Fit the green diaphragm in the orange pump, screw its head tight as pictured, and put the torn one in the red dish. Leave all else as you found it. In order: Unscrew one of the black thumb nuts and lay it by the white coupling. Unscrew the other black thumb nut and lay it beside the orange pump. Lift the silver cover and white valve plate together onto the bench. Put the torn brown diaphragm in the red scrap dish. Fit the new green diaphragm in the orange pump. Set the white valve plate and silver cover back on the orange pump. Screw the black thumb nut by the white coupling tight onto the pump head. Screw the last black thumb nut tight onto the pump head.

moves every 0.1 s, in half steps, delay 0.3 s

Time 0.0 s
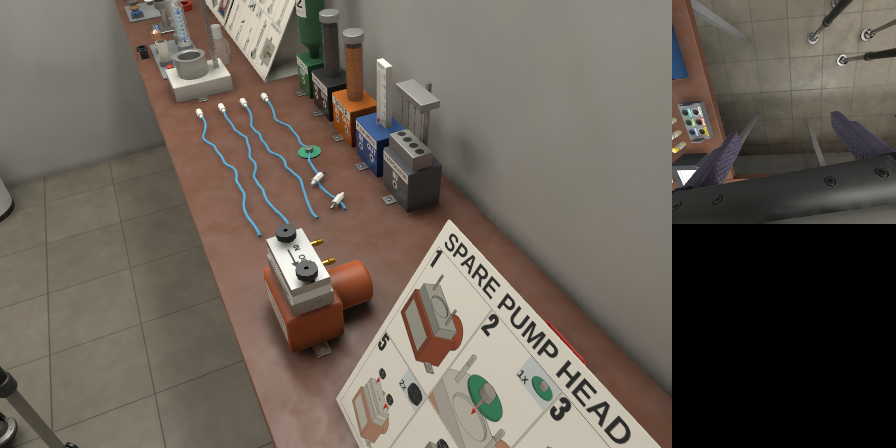C541 R364588320500600495446504584110e283558297

hold
B502502502
B509506506
B518511512
B527517518
B534523523
B541528527
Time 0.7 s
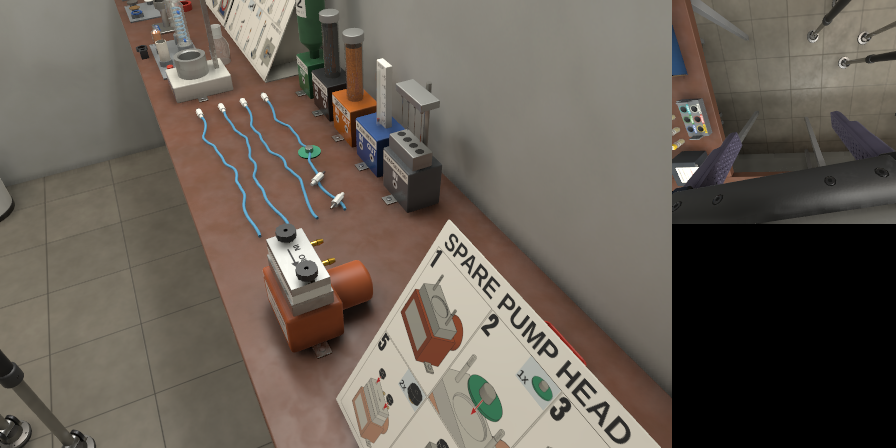C541 R370588324500600496445504583110e289558299

B546532531
B550535535
B553536537
B555537537
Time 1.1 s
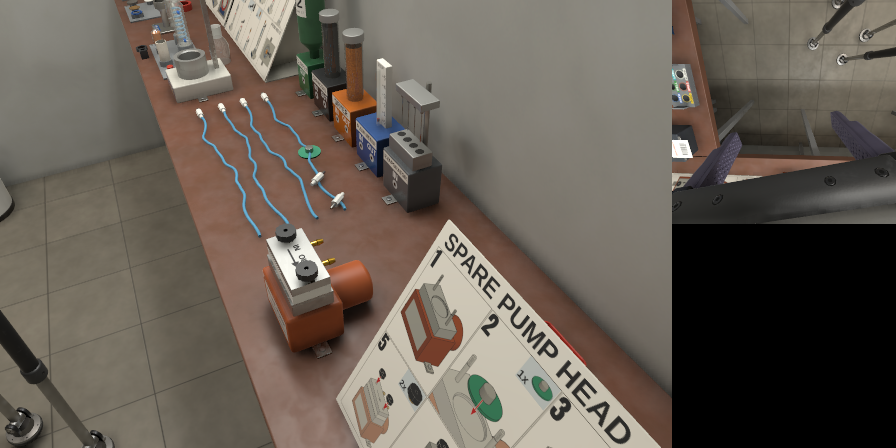C541 R395588340500600496438504578110e316558308

B555538537
B554538537
B551535536
B547532532
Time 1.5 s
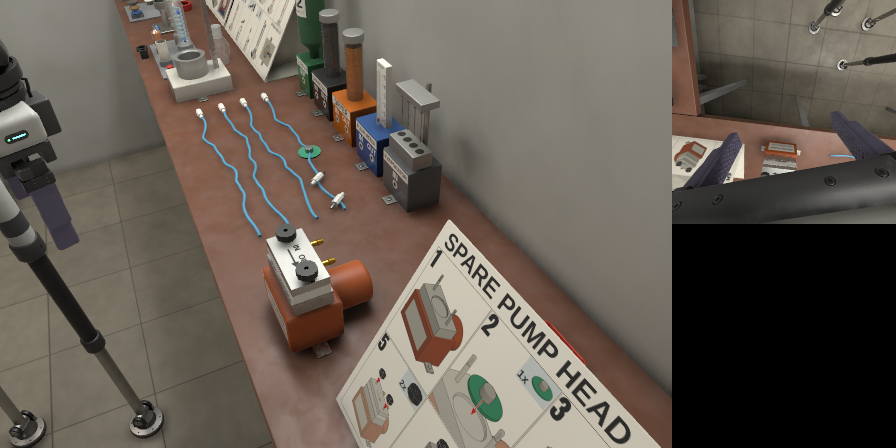C541 R427588365501600496430504571110e353558325

B542528528
B535524524
B528519520
B520513514
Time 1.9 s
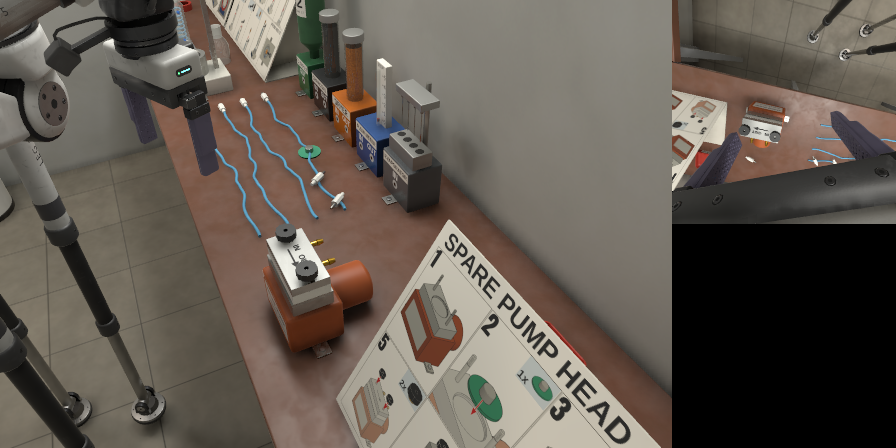C541 R453589391501600495423504564110e383558344

B512507508
hold
hold
hold
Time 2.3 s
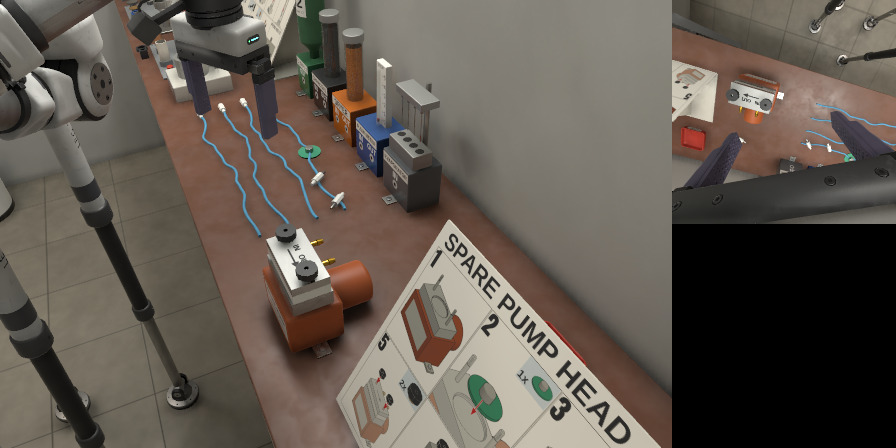C541 R464589404501600495420504560110e396558353

hold
hold
hold
hold
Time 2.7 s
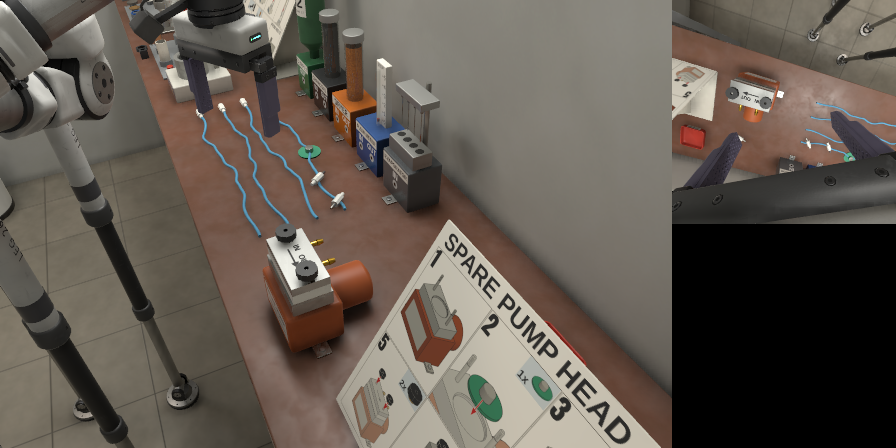C541 R464588403501600496420504560110e396558353

R505506496500516500462
R510512490501536498500
R517520482501562498500e482478508
R522528476502582496500e477470513
R526532473502594496500e488486505
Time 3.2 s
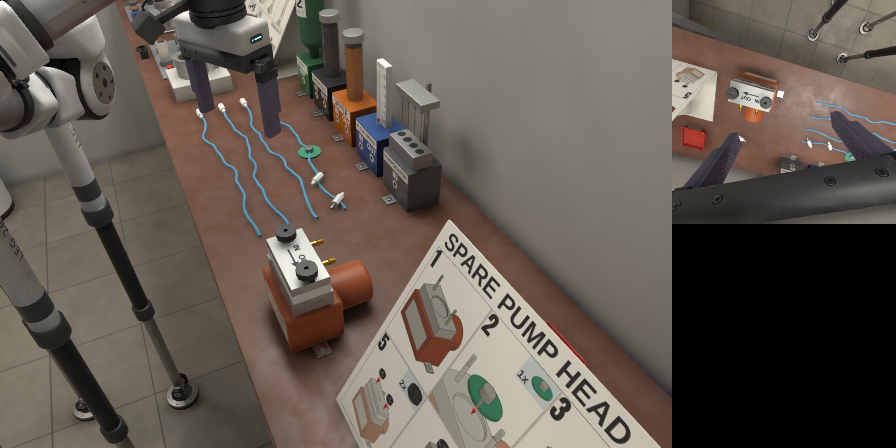C541 R465589403501600496425504567110e395557353

R527532471502600496500e500500500
R528534472501602498500
R527534471501602498500e505504498
R527532471502602496500e506508497
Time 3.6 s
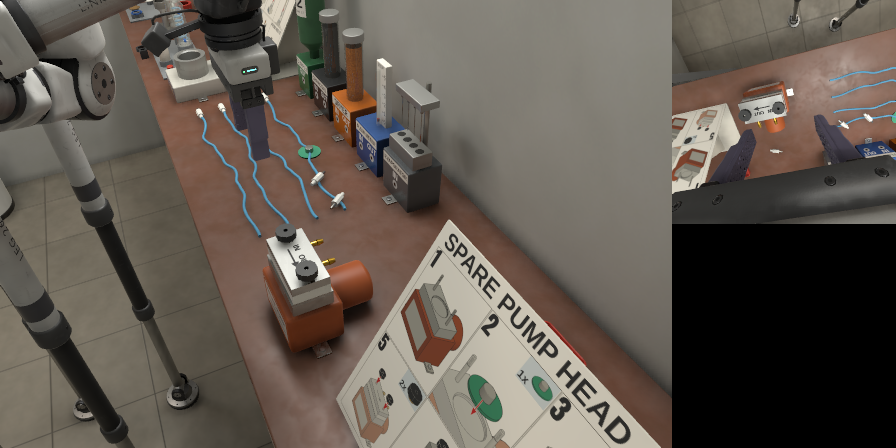C541 R470595397501600497479504598072e393554354

R528534469502602496500e511520492
R528534469501604498500e516514495
R528534472501604498500e513516493
R527532471501602498500e514516494
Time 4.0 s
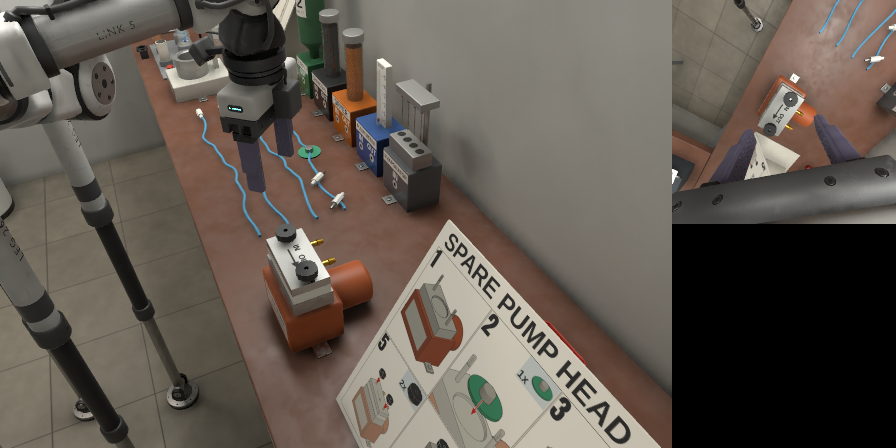C541 R476603391501600498553502585072e394555354

R527534471502600501500
R526532473502596501500e514504499
R523528474500588500500e514520494
R517520482500566500500e510518494
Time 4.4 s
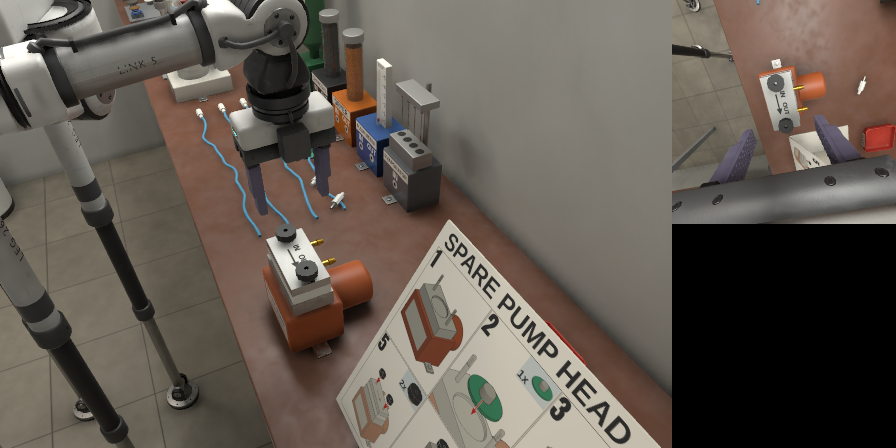C541 R482610385500600499597500523072e398558353

R513514489500544500500
R506506494498522499500
hold
R500500500
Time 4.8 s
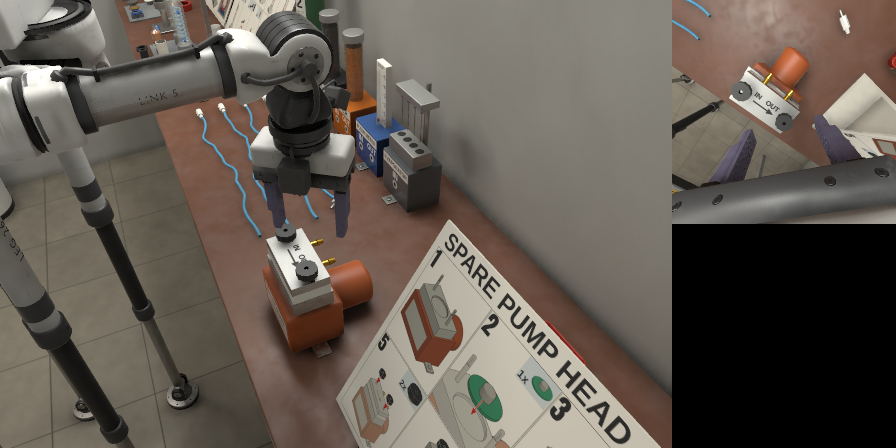C541 R486616380499600500594501466072e401560352

hold
R500502500500500500470
R496510495500506500500
R490522493500514500500
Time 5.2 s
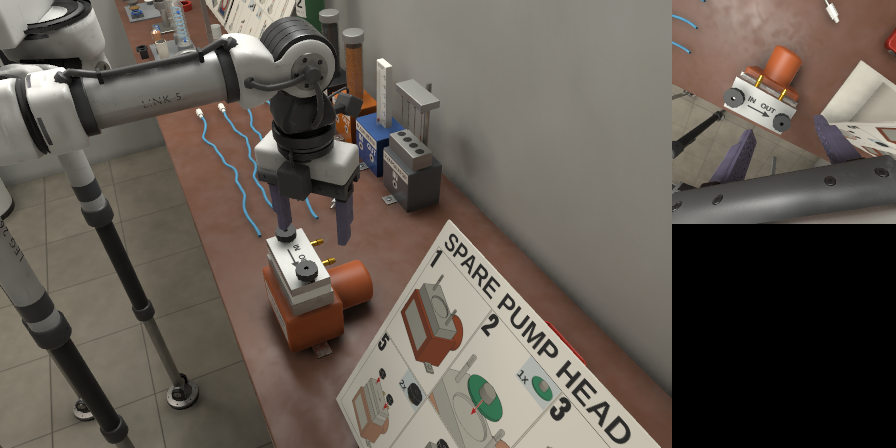C541 R487617379500600499592500461072e401560352

R486536488502524501500
R485548485500532500500
R488550489500536500500
R492544494500536500500
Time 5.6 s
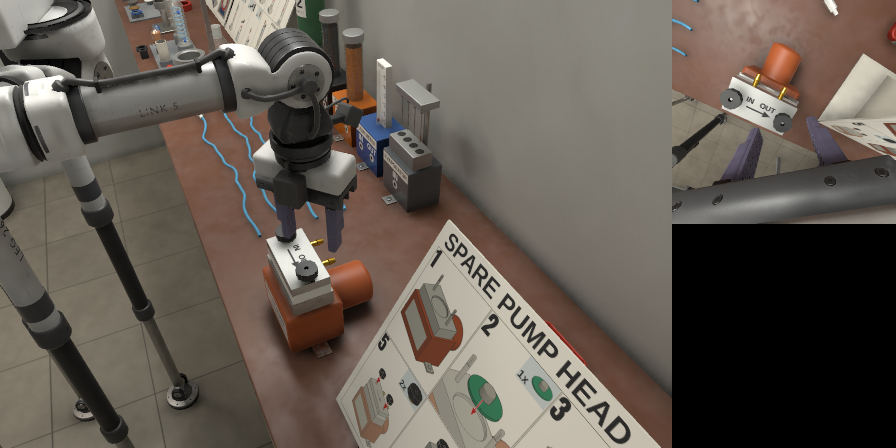C541 R485621378500600500587500451042e399562352

R496536498500530500500
R500526500500520500500
R500514500500510500500
hold
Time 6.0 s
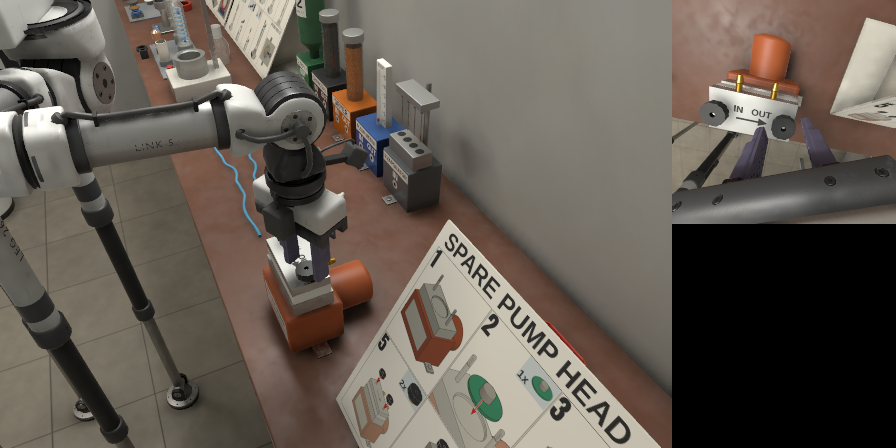C541 R483631376500600500572500431042e397565351

R500500500
hold
hold
hold
R500500500500500500476
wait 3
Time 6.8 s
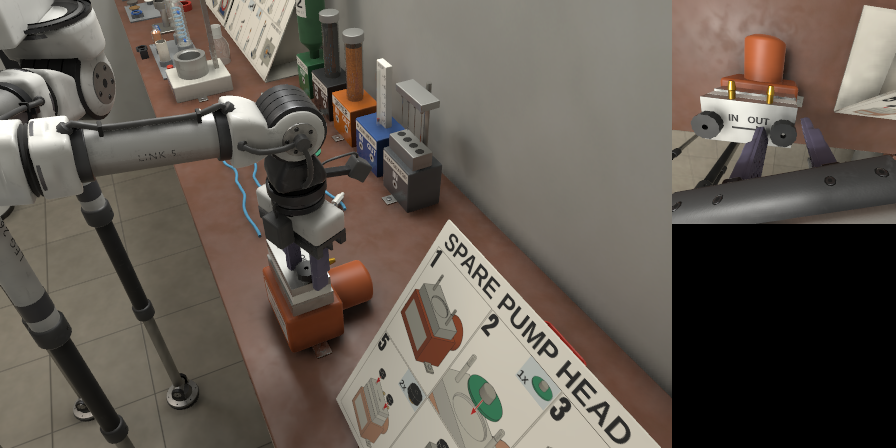C541 R483633376500600500569500428042e397566350

hold
hold
hold
hold
R500500500500484500500e500500500
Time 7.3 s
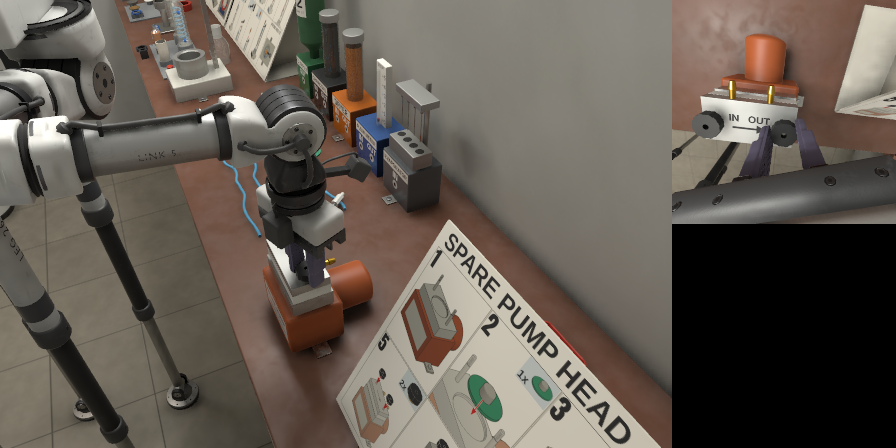C541 R483633376500600500569500428028e397566351

R500500500501464498500
R500500500501440498500e499510497
R500500500501420498500
R500500500501402498500e500520496
R500500500501388498500
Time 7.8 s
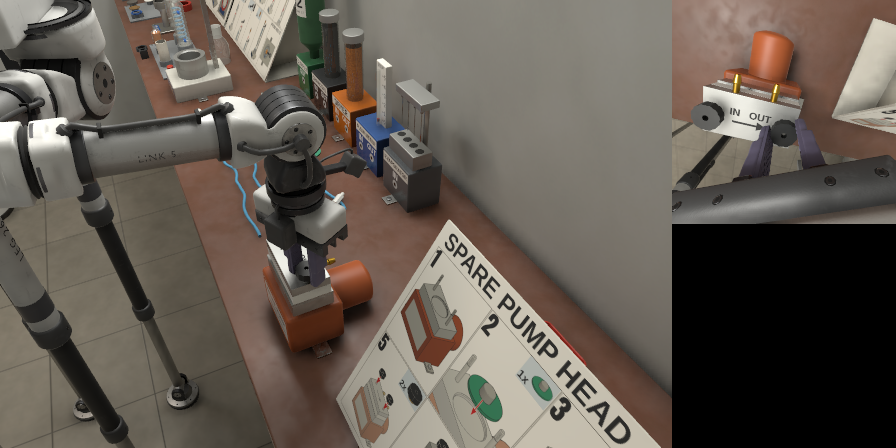C541 R483633376500600500585500448028e397567350

R500500500501382498500e500524496
R500500500501380498500
R500500500501380498500e500524496
R500500500502382496500
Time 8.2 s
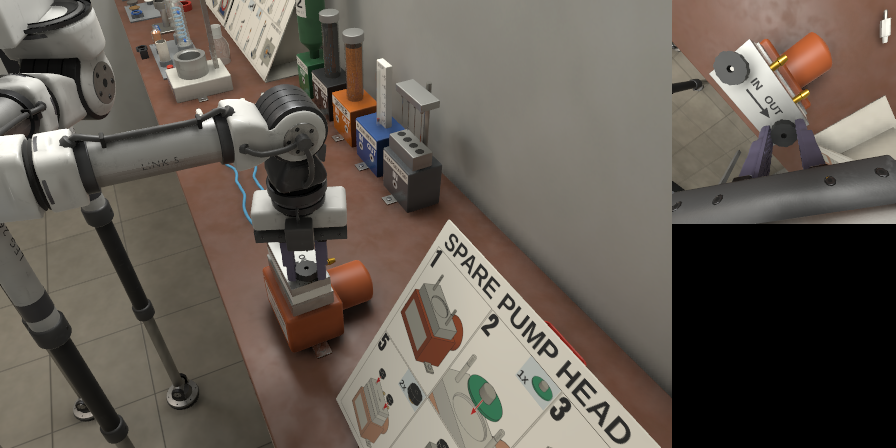C541 R483633376499600500597501525028e397571349

R500500500502382496500e499522497
R500500500503380499500
R500500500503380499500e501516498
R500500500503380499500
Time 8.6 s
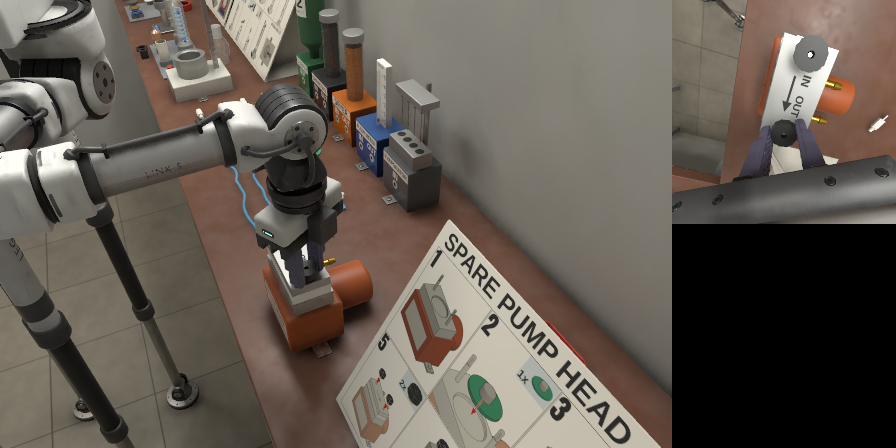C541 R483633376500600499541501591028e397576348

R500500500503380499500e503516499
R501500498503380499500
R501500498503382499500e503516499
R501500498500382500500
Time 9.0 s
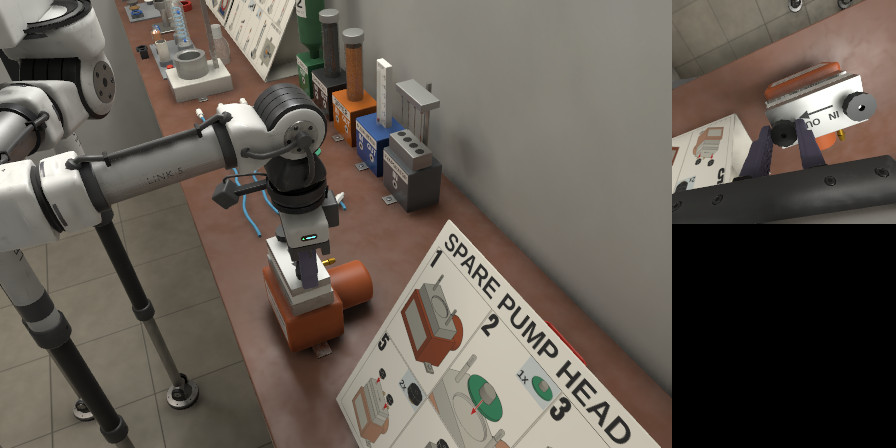C541 R483633376500600499454501589028e398580348

R501500498500380500500e503512499
R501500498501380498500e500508500
R501500498501380498500
R501500498501380498500e498512499
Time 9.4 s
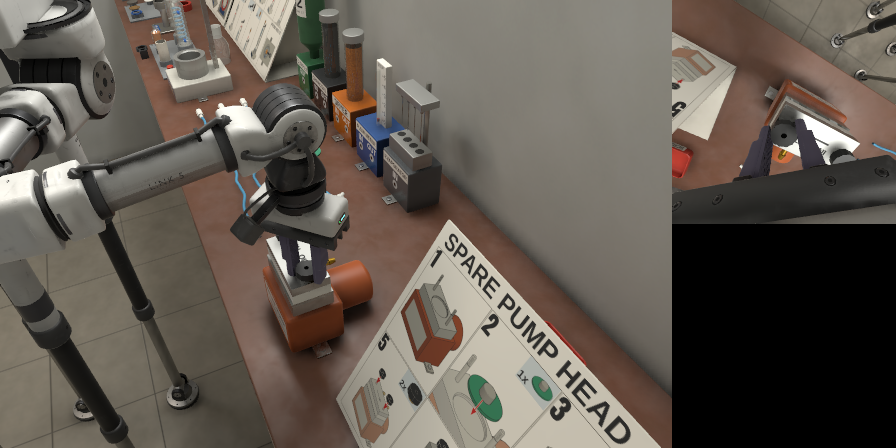C541 R483633376500600500402500520028e398584348

R501500498501380498500
R501500498501384498500e500508500
R501500498501394498500
R501500498501408498510
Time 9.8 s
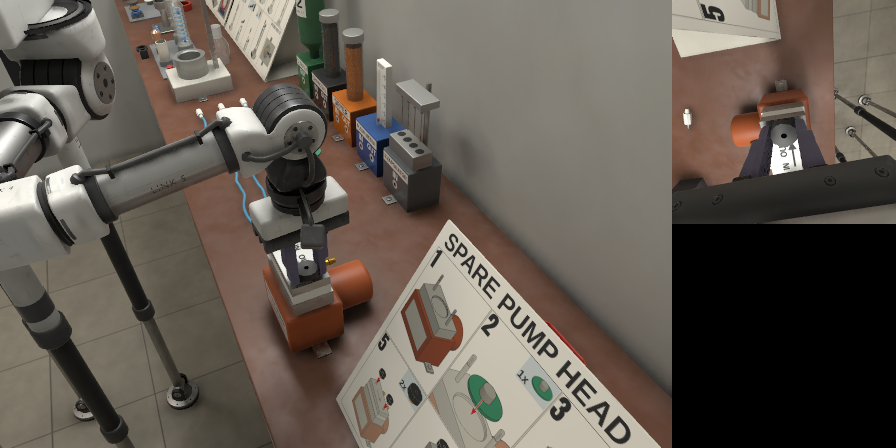C541 R483633376500600500424499435028e398586348

R501500498501436498500e497506496
R501500498503470499500
R500502500503522499500
R499502502500570500500
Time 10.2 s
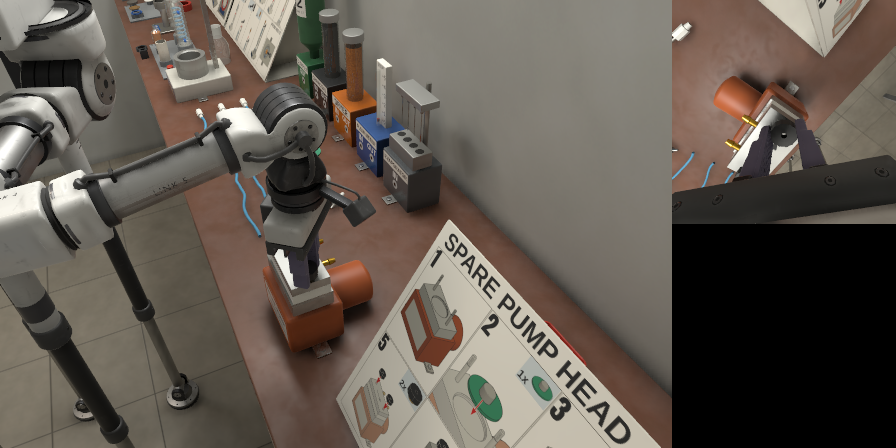C541 R483633376500600499480499402038e399587348

R500498500500598500500e497486501
R500498500500612500500
R500500500499618502500
R500500500499620502500e502484501
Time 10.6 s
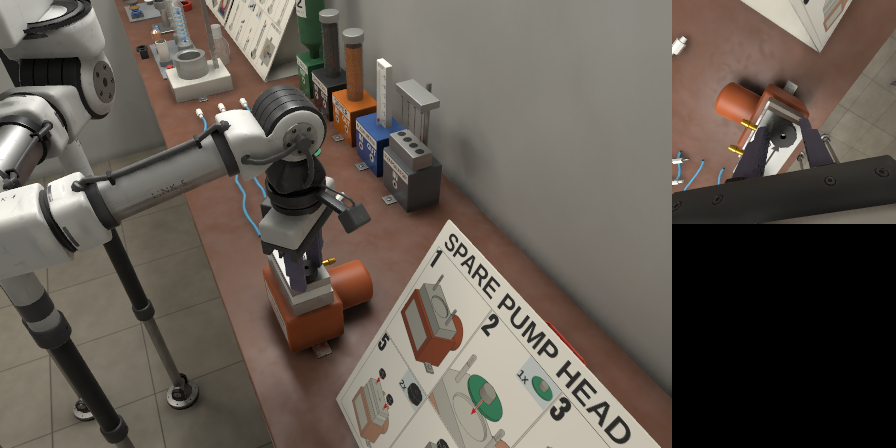C541 R483633376500600500442500418038e398587347

R500500500499620502500
R500500500500620500500
R502500501500620500500e497484501
R500500500499618502500
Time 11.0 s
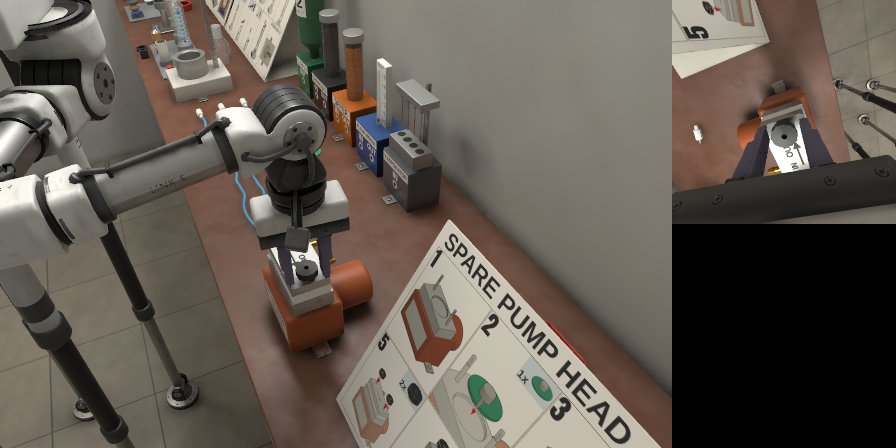C541 R483633376500600500400500494038e398584348

R498498499499618502500
R500500500500620500500e499486502
R500500500500620500500
R500500500499620502500e499480502
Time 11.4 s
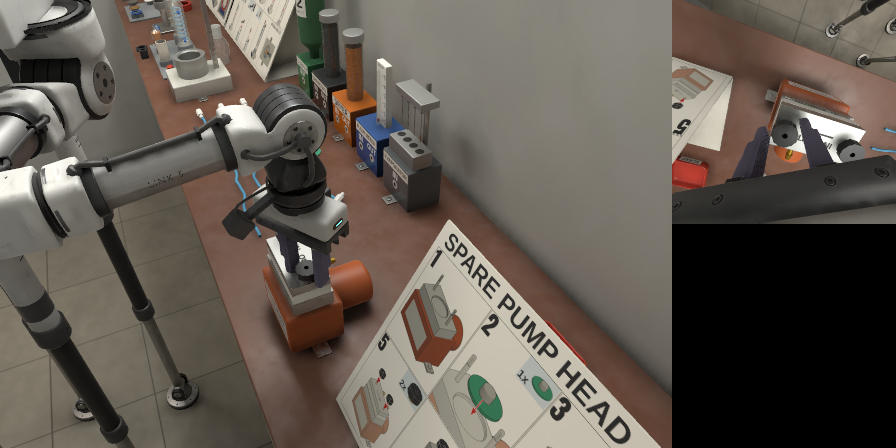C541 R483632376500600500433500574038e398581348

R500500500499620502500
R500500500500618500500e496480503
R499500502500618500500
R499500502500620500500e498480504
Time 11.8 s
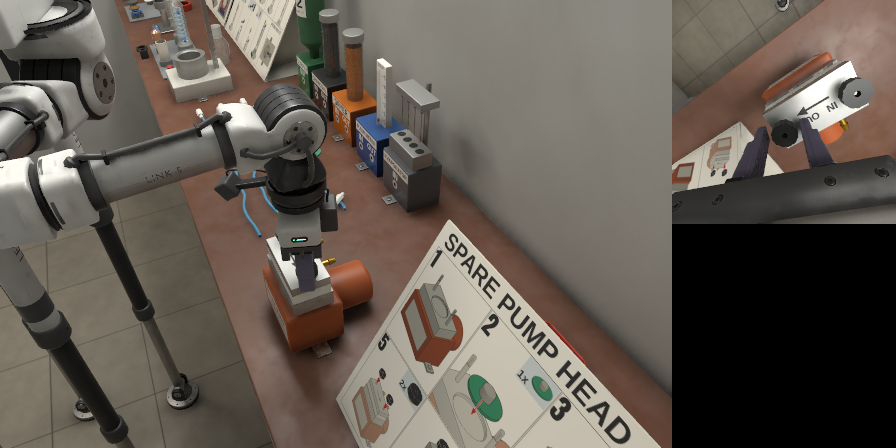C541 R483632376500600499516501599038e398577348

R502500501500620500500
R501500498500620500500e498480504
R500500500500620500500e502476505
R500500500501616503500
